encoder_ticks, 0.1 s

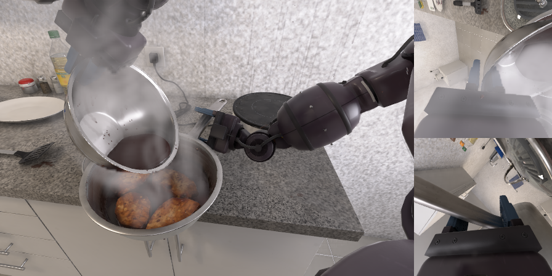R joints 69 92 -93 122 -72 -47 -81, 599 -326 1039, 89 45 7, -21 54 -81, 62. L joints 137 22 -95 87 -87 99 -145, 579 -104 1232, 53 44 -73, -56 -46 -68, 15. Torso joints 216. Camera 191 -53 1342, 65 -49 -58, -60 -80 0
2828,3096,987,3439,1233,1517,1128,62,3603,2298,965,3037,1054,3173,402,15,216

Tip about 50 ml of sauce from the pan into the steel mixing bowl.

2826,3096,991,3443,1244,1516,1173,52,3605,2295,962,3036,1058,3173,402,0,217
